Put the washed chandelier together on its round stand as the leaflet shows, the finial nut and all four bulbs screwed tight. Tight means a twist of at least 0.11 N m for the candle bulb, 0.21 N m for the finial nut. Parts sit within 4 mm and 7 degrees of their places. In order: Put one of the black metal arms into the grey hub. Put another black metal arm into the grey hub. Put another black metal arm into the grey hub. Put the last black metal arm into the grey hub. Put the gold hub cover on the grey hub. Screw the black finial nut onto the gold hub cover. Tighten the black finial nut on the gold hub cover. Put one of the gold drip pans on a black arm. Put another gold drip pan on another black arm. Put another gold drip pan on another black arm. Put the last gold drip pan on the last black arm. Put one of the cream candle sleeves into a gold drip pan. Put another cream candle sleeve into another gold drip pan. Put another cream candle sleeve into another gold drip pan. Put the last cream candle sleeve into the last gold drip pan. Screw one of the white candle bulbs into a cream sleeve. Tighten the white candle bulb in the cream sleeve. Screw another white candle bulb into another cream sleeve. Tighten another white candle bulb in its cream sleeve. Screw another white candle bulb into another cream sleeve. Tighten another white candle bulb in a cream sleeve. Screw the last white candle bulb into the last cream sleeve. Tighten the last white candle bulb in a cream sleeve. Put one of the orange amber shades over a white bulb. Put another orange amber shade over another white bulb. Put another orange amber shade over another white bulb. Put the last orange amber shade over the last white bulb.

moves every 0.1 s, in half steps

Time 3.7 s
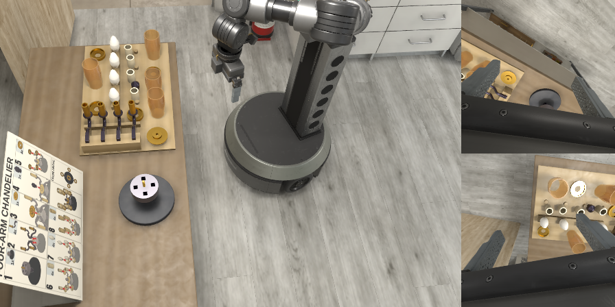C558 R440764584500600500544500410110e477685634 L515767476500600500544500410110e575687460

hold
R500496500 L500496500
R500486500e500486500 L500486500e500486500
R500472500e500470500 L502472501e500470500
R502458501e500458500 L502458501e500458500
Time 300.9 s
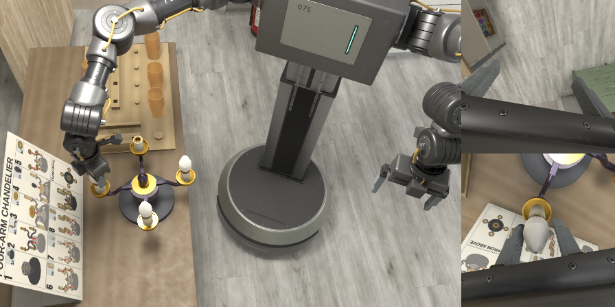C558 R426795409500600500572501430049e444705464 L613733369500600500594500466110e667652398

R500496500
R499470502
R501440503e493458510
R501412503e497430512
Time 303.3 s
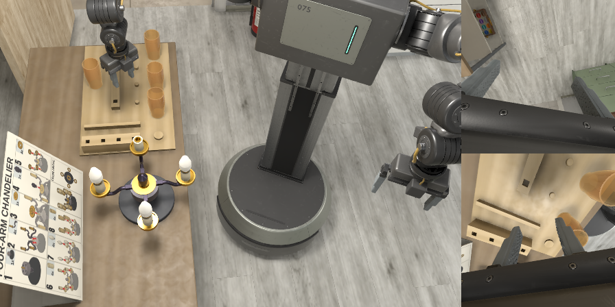C558 R433799506500600500568500574052e437709562 L613733369500600500594500466110e667653398

R484520609500446500500
R479520609500446500500
R476518608500448500500
R471516608500448500500
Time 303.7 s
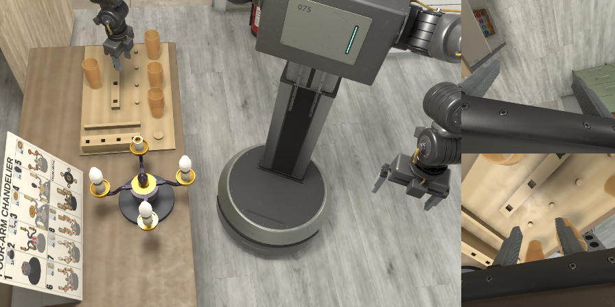C558 R429803529501600500536500593052e448704578 L613733369500600500594500466110e667653398

R467514608499446502500e549492553
R463512606499446502500
R459510602499448502500
R457508606502448501500
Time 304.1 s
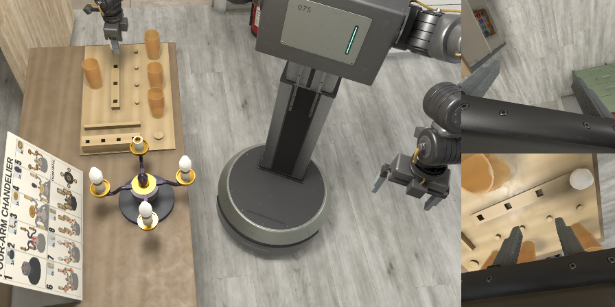C558 R422806551500600499499501600052e456702587 L613733369500600500594500466110e667653398

R457510601502448501500
R463518587502454501500e505496504
R471526568499466502500e500512500
R483536538499482502500
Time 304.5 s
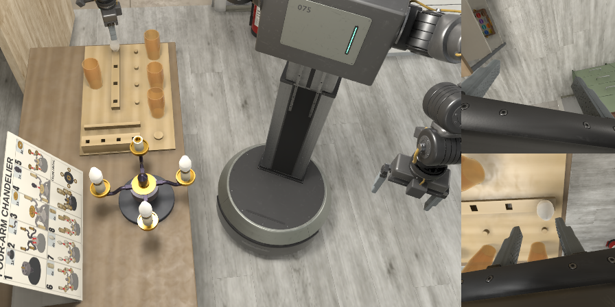C558 R414809569500600500468500595052e458701588 L613733369500600500594500466110e667653398

R492540518
R498528504502498501500
hold
hold
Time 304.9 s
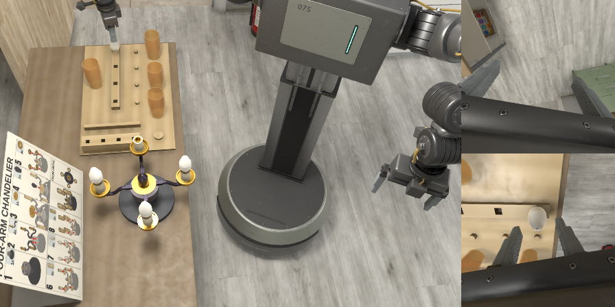C558 R413815571500600500464500593052e456703587 L613733369500600500594500466110e667652398

hold
hold
hold
R501522498
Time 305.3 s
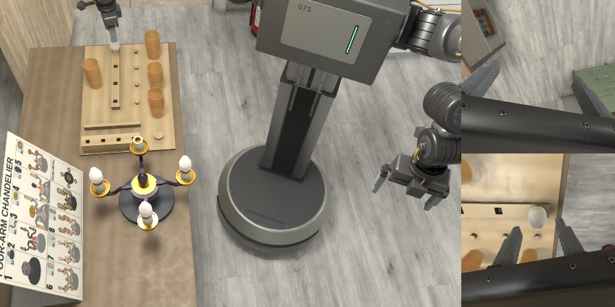C558 R413815571500600500464500593052e456703587 L613733369500600500594500466110e667652398

R503542499
R503552499
R503552499
R501544498
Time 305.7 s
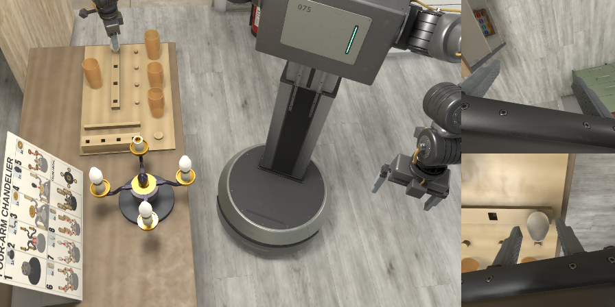C558 R414825571500600500465500593052e453709584 L613733369500600500594500466110e667652398

R500532500e498526495
R502516501e500518500
hold
hold
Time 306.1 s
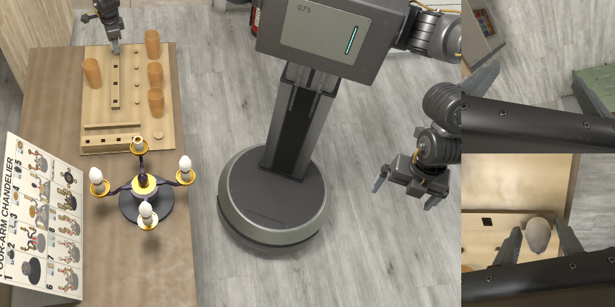C558 R414829571500600500465500594052e453713584 L613733369500600500594500466110e667653398

R500500500500500500476
hold
hold
hold
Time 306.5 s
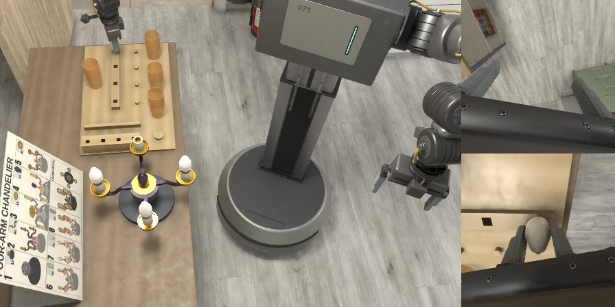C558 R414829571500600500465500594034e453713584 L613733369500600500594500466110e667653398

R500496500
R500486500
R500474500
R500468500
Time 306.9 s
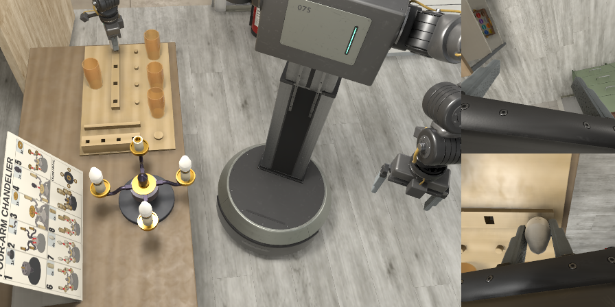C558 R413827571500600500465500593033e453711584 L613733369500600500594500466110e667653398

R501468498
R502468501
R502470501
R500480500
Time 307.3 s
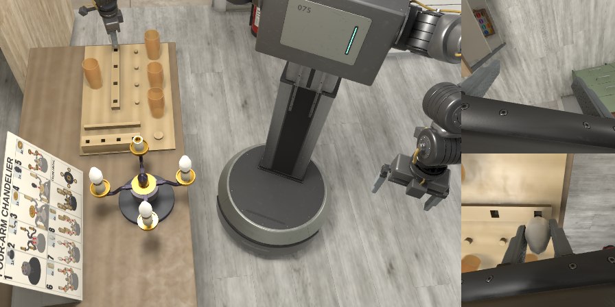C558 R414820571500600500465500594033e455706586 L613733369500600500594500466110e667653398

hold
hold
hold
hold
R510492474500484500500
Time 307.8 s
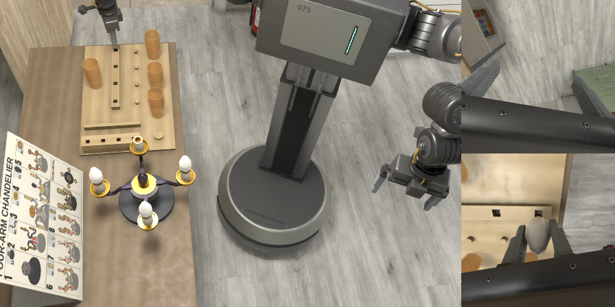C558 R413819571500600500465500594033e455705586 L613733369500600500594500466110e667653398

R518482446500466500500
R524474418500450500500e487480485
R527472405500442500500e485484484
R530470395500436500500e479486478
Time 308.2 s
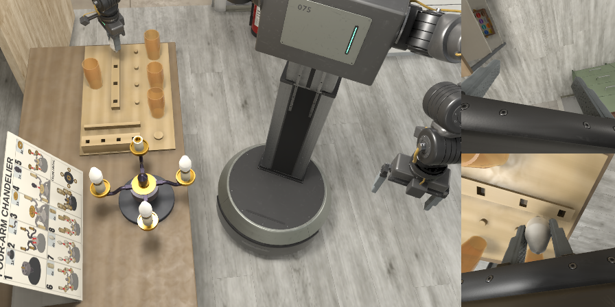C558 R418815556499600500437499577033e453702584 L613733369500600500594500466110e667652398

R532470396498436499500
R532468396499436497500
R531468398501436498500
R532470396500436500500
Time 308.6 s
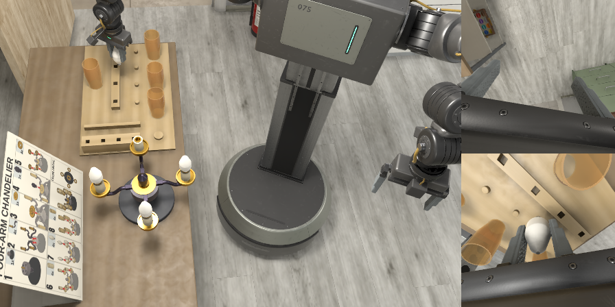C558 R424808535500600500409500541033e447699577 L613733369500600500594500466110e667652398

R532470396500436500500e466514454
R532468396500436500500
R529468397500436500500
R530470399501436498500
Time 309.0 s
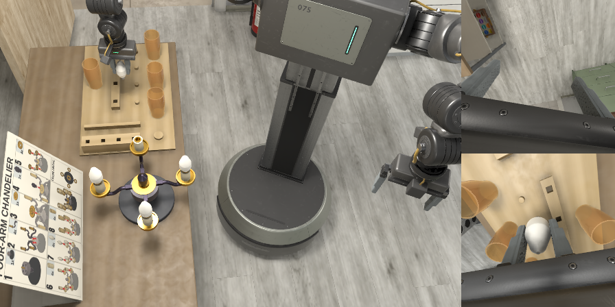C558 R431801513499600500400499496033e439702566 L613733369500600500594500466110e667653398

R531470398501436498500
R532470396500436500500
R532470396500436500500
R531470398500436500500
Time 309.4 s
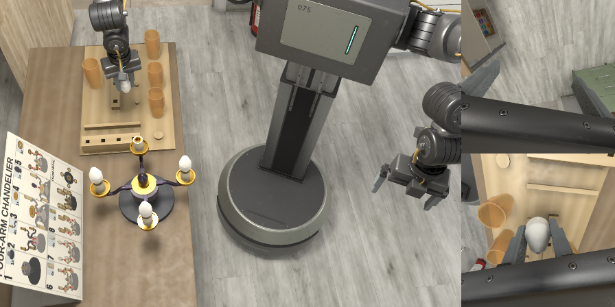C558 R437795492500600500412500452033e431706549 L613733369500600500594500466110e667653398

R532468396500436500500
R531468398500436500500e479506392 Le498500499
R532468396500436500500e483490387
R529468397500436500500e489476388
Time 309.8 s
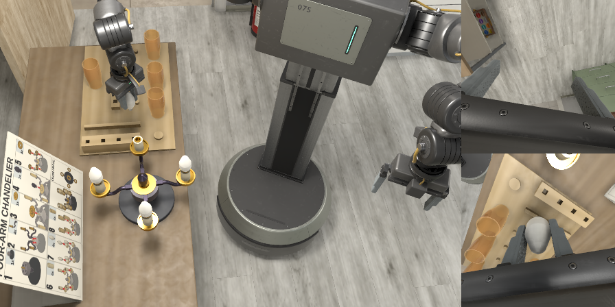C558 R443789471500600500443500418033e427707527 L613733369500600500594500466110e667652398

R531470398500438500500e498466387 Le500498500
R530472404500440500500e506454395
R528476414500446500500e513452403
R518494440500464500500e510464434
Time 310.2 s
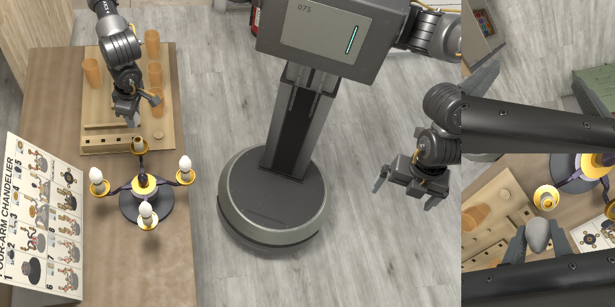C558 R449783451500600500483500401033e428699504 L613733368500600500594500466110e667652398

R509516469500484500500e509480460
R502524490498496499500e506492481
R500522500e503500493
R499514502498500499500
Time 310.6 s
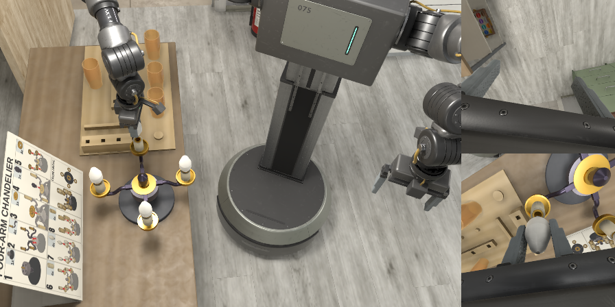C558 R450787447500600500490500400033e429696499 L613732368500600500594500466110e667652399

R499512502
R501506498
R503504499
hold
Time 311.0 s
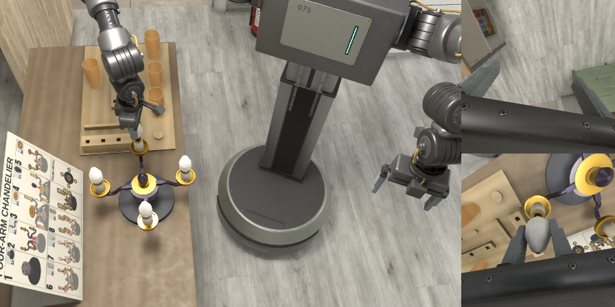C558 R450789447500600500490500400033e429697499 L613733368500600500594500466110e667653398

hold
hold
R499502502
R499506502
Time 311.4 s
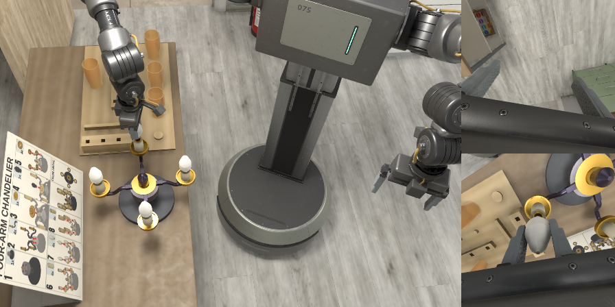C558 R450789447500600500490500400033e429697499 L613733369500600500594500466110e667653398

R498510499
R500510500
R500510500
R500508500
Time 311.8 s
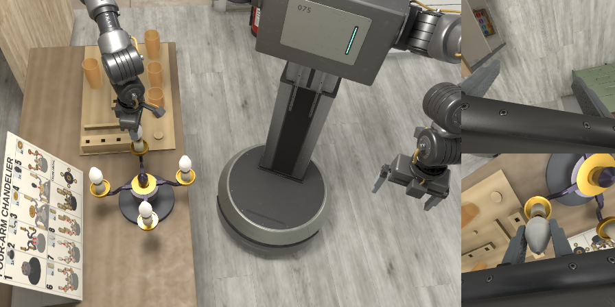C558 R450791447500600500490500400033e429698498 L613733368500600500594500466110e667653398

R500508500
R500508500
R500508500
R500500500
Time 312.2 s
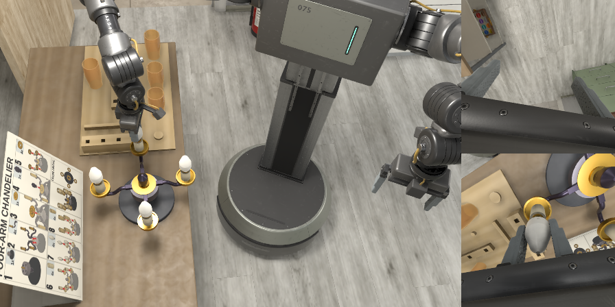C558 R450792447500600500490500400033e429699498 L613733368500600500594500466110e667653398

hold
hold
hold
hold
hold
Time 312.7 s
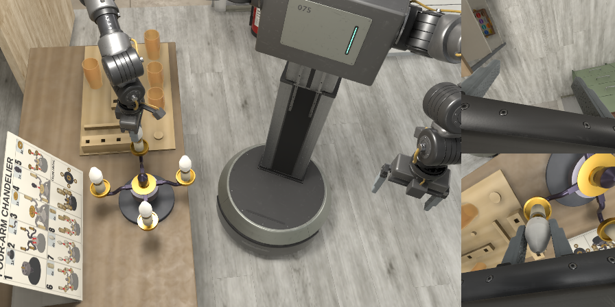C558 R450792447500600500490500400033e429699498 L613733369500600500594500466110e667653398

R499500502500544500505
R499500502500588500500
R499500502500608500500
R499500502500610500500
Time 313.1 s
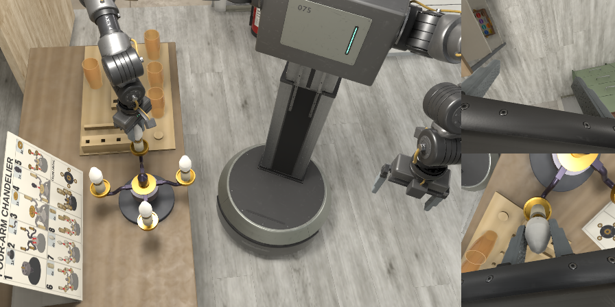C558 R450792447500600500437500422033e429700498 L613733368500600500594500466110e667653398

R499500502500610500500e499500502
R499500502500612500500
R499500502500612500500
R499500502500610500500
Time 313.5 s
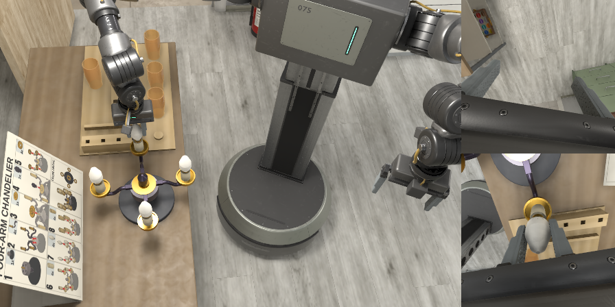C558 R450792447500600500400500490034e429701499 L614733368500600500594500466110e667653399

R499500502500610500500
R499500502500612500500e500498500
R499500502500612500500
R499500502500610500500e500496500
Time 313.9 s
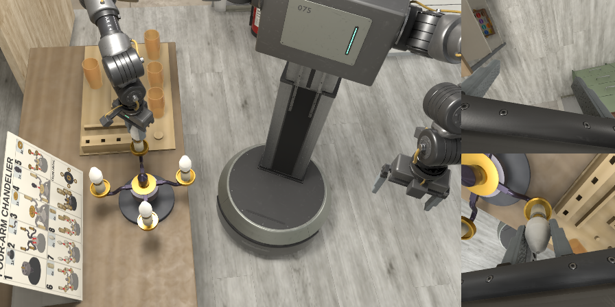C558 R451792447500600500423500564034e429702498 L614733368500600500594500466110e667653399

R499500502500612500500e501492498
R499500502500610500500
R499500502498610499500
R499500502498610499500e501500503
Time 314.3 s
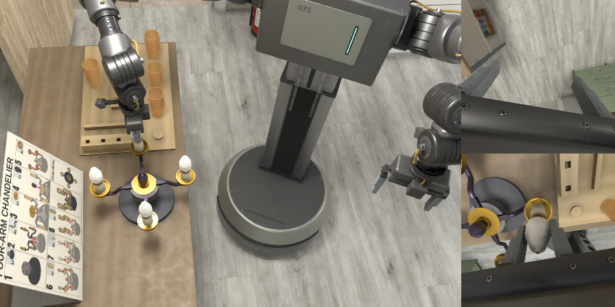C558 R451793447500600500492500600034e429702498 L613733368500600500594500466110e667652398

R499500502500610500500
R499500502500610500500
R499500502500610500500
R499500502500610500500e500496500
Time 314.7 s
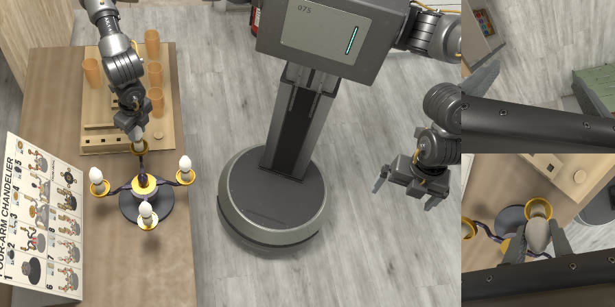C558 R451793446500600500565500576034e429702498 L613733368500600500594500466110e667653398

R499500502500610500500e502488496
R499500502500610500500
R499500502500612500500
R499500502500610500500e499502502
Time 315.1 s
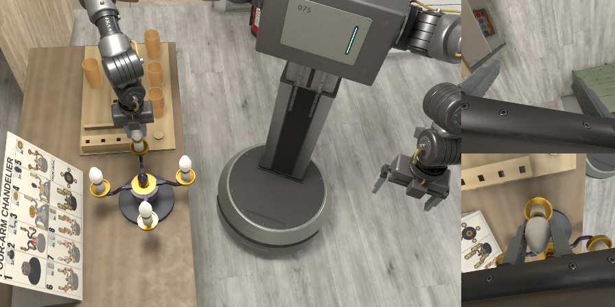C558 R451793446500600500600500507034e429702498 L613733368500600500594500466110e667652398

R499500502500610500500
R499500502500610500500
R499500502500612500500
R499500502500604500500e499500502
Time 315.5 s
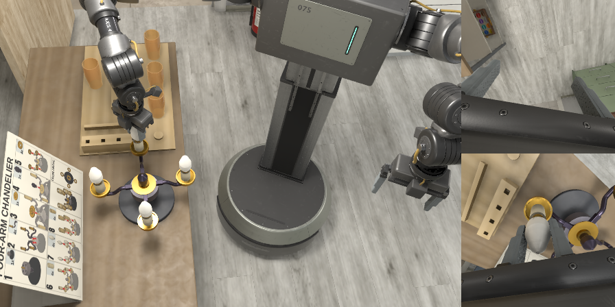C558 R450793446500600500576500435034e429703498 L613733368500600500594500466110e667652398

R499500502500566500500
R499500502500526500500
hold
hold
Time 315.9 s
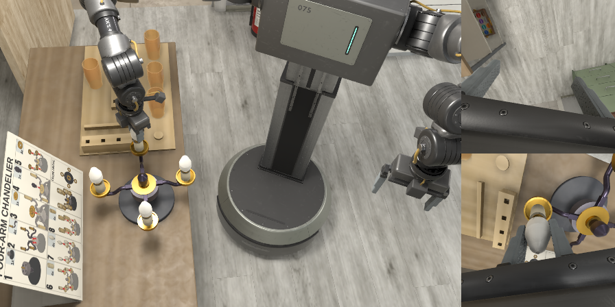C558 R450793446500600500561500421034e429703498 L613733368500600500594500466110e667653398

R499500502500496500510
R499500502500484500500
R499500502500448500500
R500500500500408500500
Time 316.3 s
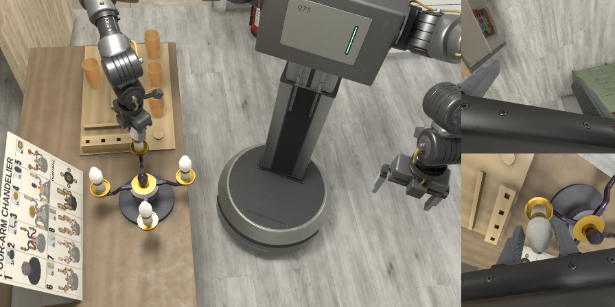C558 R450793447500600500578500438044e429703499 L613733369500600500594500466110e667653398

R503500499500388500500
R503500499500384500500e502492496
R500498500500384500500
R500498500500382500500
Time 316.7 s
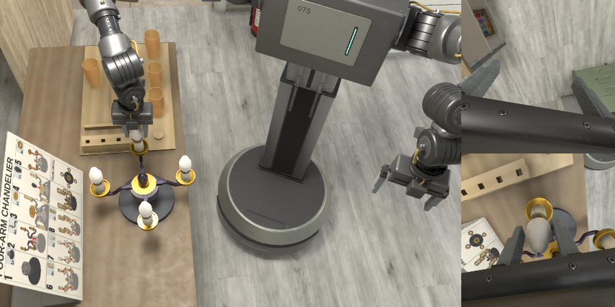C558 R450793447500600500599500516044e429702498 L613733368500600500594500466110e667653399

R500500500500382500500e502494496
R500502500500384500500
R500500500500382500500
R501500503500382500500e500492500
